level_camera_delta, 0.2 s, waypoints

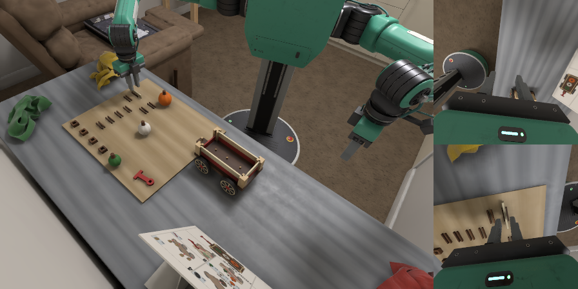R -292 667 830, 1 100 -1, 65 0 76, 20. L 376 494 401, -2 100 0, -66 -1 -75, 46. Camera 724, 5 78 63, 100 -6 0

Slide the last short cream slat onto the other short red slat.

R500515500 L500500500500500500500
